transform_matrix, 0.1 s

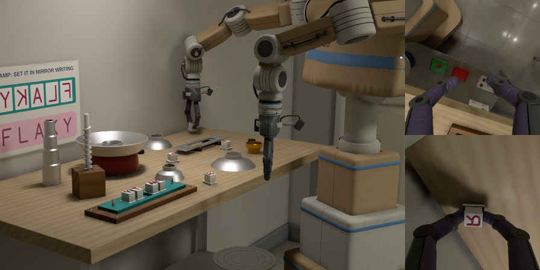R 246 -697 816, 0 0 -100, 0 100 0, 21, tips 0 -18 146, 0 20 146. L 442 171 867, 0 0 -100, 58 81 0, 41, tips 0 29 146, 0 -28 146. Base. Camera 1251 1445 1280, -43 -88 -21, -90 44 1
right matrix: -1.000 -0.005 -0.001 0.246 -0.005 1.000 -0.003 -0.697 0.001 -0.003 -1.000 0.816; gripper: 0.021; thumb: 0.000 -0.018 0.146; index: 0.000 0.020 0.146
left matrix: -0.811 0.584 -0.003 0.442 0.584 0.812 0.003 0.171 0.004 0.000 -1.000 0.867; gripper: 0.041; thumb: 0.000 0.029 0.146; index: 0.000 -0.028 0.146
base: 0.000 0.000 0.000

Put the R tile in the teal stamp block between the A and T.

right matrix: -0.980 -0.199 -0.001 0.250 -0.199 0.980 -0.002 -0.675 0.001 -0.001 -1.000 0.834; gripper: 0.006; thumb: 0.000 -0.007 0.142; index: 0.000 0.004 0.140
left matrix: -0.811 0.584 -0.004 0.442 0.584 0.812 0.002 0.172 0.004 -0.001 -1.000 0.867; index: 0.000 -0.028 0.147
